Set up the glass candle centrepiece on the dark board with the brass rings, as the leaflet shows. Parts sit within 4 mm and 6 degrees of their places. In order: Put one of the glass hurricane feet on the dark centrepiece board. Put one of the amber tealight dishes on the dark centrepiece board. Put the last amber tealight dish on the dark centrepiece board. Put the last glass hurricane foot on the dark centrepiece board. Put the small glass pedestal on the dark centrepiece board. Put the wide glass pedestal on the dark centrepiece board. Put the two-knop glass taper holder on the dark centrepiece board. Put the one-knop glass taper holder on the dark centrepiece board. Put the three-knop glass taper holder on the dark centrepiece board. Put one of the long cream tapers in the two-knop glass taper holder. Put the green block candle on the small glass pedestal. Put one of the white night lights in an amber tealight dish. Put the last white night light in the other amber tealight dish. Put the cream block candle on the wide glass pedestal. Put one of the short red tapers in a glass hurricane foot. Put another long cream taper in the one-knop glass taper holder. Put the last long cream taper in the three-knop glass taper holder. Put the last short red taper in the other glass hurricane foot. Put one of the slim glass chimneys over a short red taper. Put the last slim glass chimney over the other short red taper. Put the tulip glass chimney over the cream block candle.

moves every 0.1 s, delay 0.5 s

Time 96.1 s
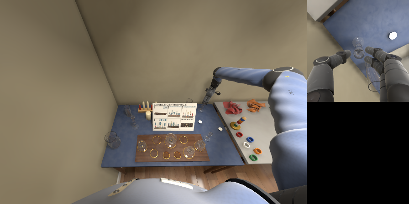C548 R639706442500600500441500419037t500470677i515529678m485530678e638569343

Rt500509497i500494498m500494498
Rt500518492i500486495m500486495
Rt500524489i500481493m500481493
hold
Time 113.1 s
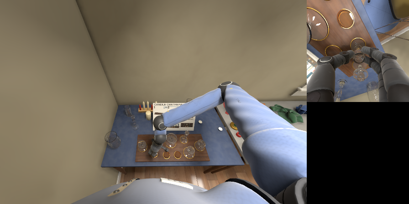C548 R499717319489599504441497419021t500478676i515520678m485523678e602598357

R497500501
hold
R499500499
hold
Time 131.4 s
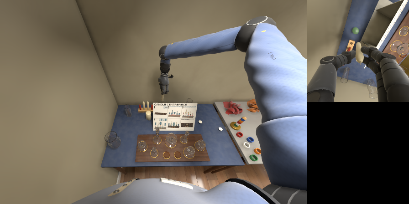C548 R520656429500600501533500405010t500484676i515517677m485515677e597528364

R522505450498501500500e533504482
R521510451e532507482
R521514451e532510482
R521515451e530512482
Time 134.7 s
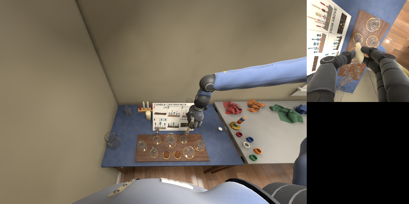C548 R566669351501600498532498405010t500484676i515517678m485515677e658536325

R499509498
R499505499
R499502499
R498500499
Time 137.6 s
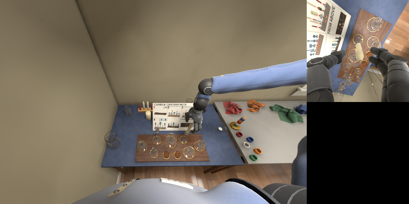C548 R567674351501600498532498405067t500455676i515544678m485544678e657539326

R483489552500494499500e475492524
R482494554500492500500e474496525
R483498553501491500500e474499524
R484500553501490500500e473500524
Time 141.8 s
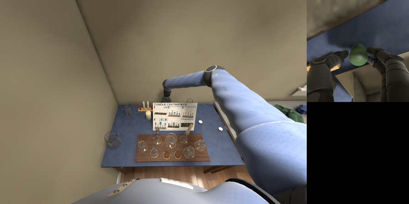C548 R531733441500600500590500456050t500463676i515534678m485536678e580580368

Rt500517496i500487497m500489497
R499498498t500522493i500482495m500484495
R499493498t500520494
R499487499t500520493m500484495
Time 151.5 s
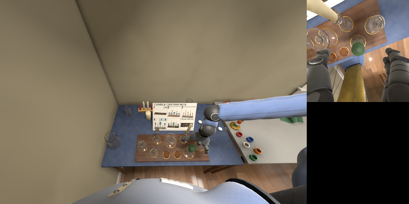C548 R572696321502600503590500456152t500409677i515589679m485589679e669566311

R538466517500508500500t500507500i500488500m500488500
R539467518500510500500t500507500i500488500m500488500e521483452
R540468519500511499500t500508500i500488500m500488500
R539469521500512499500t500508500i500488500m500488500
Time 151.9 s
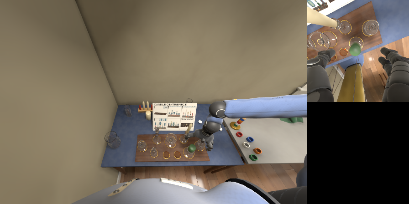C548 R578688323501600503589500455127t500423677i515573678m485573678e674561303

R540471522499514499500t500509500i500488495m500488495
R540472524500515500500t500509499i500488489m500488489
R539473526500516500500t500510500i500489485m500488485
R538475528500517499500t500509500i500496493m500496493
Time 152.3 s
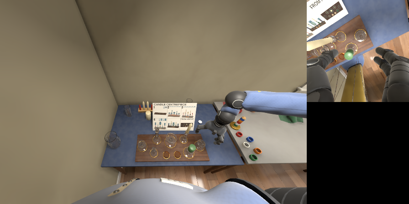C547 R593674330501600503584500445105t500432677i515559678m485559678e683553284

R536478530500518499500t500512492i500497494m500497494
R533481533500518499500t500512488m500499497
R531485536500518499500t500511486i500501500m500501500e498493508
R528488538500517499500t500507498i500497499m500497499e496491515
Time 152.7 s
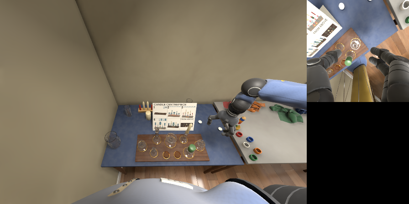C547 R611662339501600502571500430078t500442677i515542673m485542673e688551270

R524492540500518499500t500498503i500500499m500500499
R520498541500518499500t500500499e493492525
R516504543501518499500t500501497i500499500m500499500e490490530
R513508543501517499500t500506496i500496499m500496499e488492533
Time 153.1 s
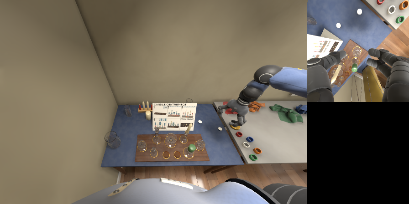C547 R627653352501600501551500414056t500457670i515536662m485535662e688549267

R508515542501517499500t500500496i500501500m500501500e487497534
R504522539501518500500t500499497i500502500m500502500e486502534
R500529535501518500500
R498536529501518499500
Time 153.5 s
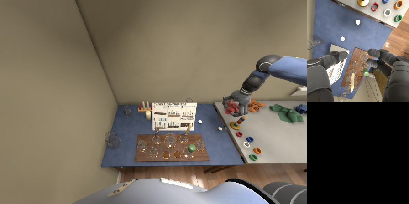C548 R638650369501600500527499404051t500461666i515535662m485535662e685545276

R497544519501518499500
R498549509501518500500
R502552499502517500500e496521509
R507553492502517500500
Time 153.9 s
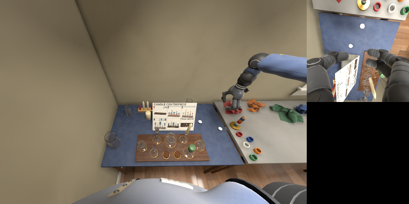C548 R642656387501600499501499400048t500464660i515535661m485535661e680542290

R512551486501516500500
R516550483501515500500
R520547482501514500500
R523545480501513500500
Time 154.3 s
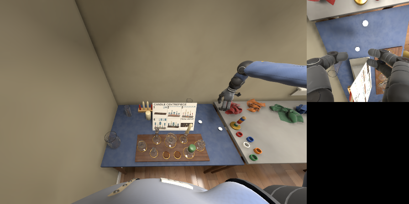C548 R643674396500600498475499403050t500463660i515536661m485535662e675549301

R525543479501511500500e503519492
R526542479501509500500e502517493
R526542480501507500500e500518496
R525541480501506499500e499520497
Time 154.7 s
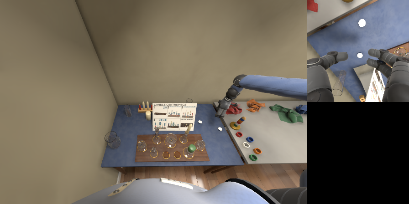C548 R648697392500600499453499412050t500463660i515536661m485535662e675558301

R519536484501504499500e498522498
R514529488501502500500e498522498
R508518493e497515502
R503510496
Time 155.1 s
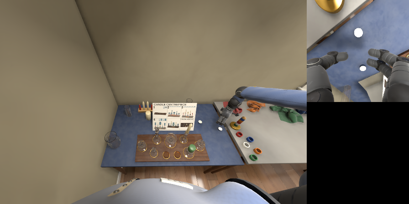C548 R658716385500600499439499421050t500463660i515536661m485535662e676565298

R500504499
hold
hold
hold
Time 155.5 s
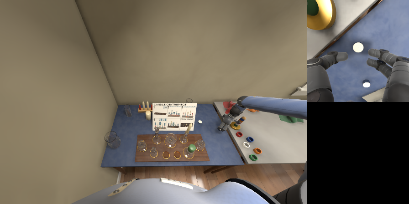C548 R667732378500600500434500425050t500463660i515536661m485535662e676573296

R499503498t500505499i500495499m500495499
R499508498500500499500
R499511498
R499511499t500503499i500495499m500495499
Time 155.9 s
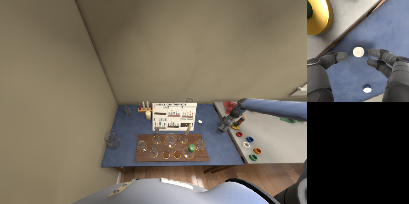C548 R668735378500600500434500425050t500463660i515536661m485535662e675575296

R499508499t500507499i500494499m500494499
R499505499
R499501499t500504500i500495500m500495500
Rt500502500i500495500m500495500
Rt500502500i500495500m500495500
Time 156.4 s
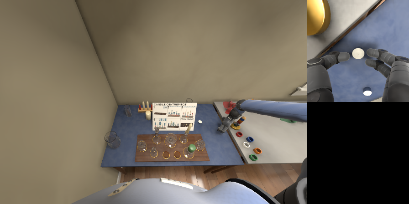C548 R668739377500600500434500425041t500467659i515531661m485531661e674576297

Rt500497500i500495500m500501500
Rt500500499i500499500m500498499
Rt500503498i500498499m500497498
Rt500505499i500498499m500496499
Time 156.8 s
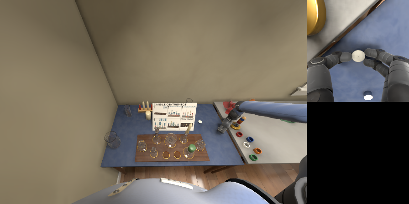C548 R668742377500600500434500425029t500474659i515525660m485525660e673578298

R499494499t500504499
R498489499
R492482496t500505498m500495498
R484477491i500497499
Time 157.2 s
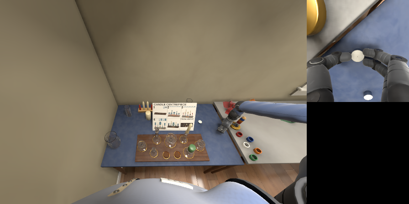C548 R668742377500600500434500425028t500472659i515521660m485524660e673578298

R472472484
R462471479e509486486
R456472476t500506497i500496498m500494497e507488489
R454475476t500507497e506491489
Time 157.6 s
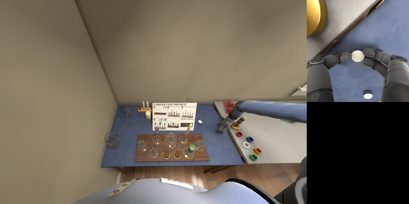C548 R668740377501600500434500425027t500473659i515521660m485524661e674577297

R453477475e505494490
R453478474e504496492
R453479474499499501500m500493497e502496496
R453480474e501497498
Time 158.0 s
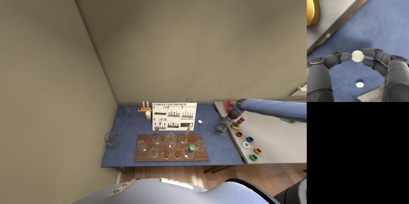C548 R658730372501600501434501425027t500473659i515521660m485524661e678571291

R452480475499498500500e500499501
R452481475e499499504
R452480476e498500506
R452479476499499501500e497499508
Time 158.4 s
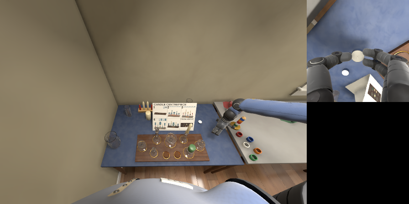C548 R639720362501600501434501425027t500473659i515521660m485524660e681568286

R452479476499498501500e495499512
R452479476e494499515
R451479476e492499519
R451480476500498500500
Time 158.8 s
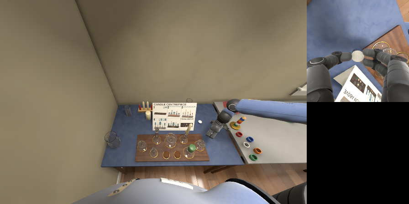C548 R619712352501600501436501423027t500473659i515521660m485524660e681567286

R451483477
R450485477
R449490477499499501500
R448495477e471510541
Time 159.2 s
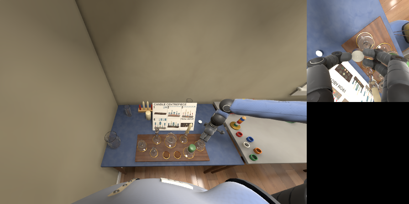C548 R599704342501600501437501422027t500473659i515521660m485524660e679566291

R448503478499499500500e466514546
R450512480499498500500e462521544
R455524482e463528536
R461534484
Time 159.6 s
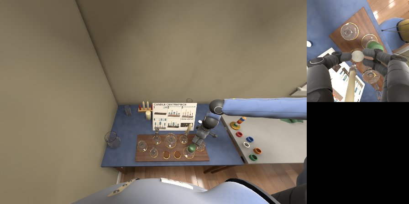C548 R579697333501600501439501421027t500473659i515521660m485524660e673568304

R470543488
R479547492
R487544495
R493536497e496523494
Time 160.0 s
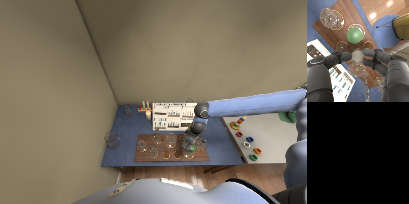C548 R558698324500600501440501420027t500473659i515521660m485524660e658574323

R498526499e500514493
R499517499e503508493
R499509499
R499504499
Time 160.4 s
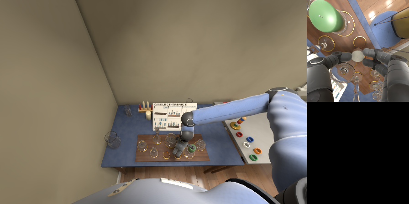C548 R545716319500600500441500420027t500473659i515521660m485524660e645590333

R499501499
hold
hold
hold
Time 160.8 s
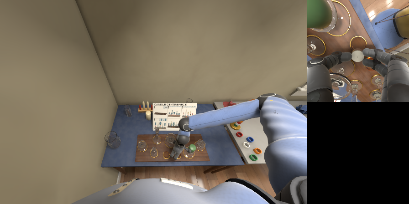C548 R544728318500600500441500420027t500473659i515521660m485524660e642598332

R501500498
R503501496
R506501493
R508501491
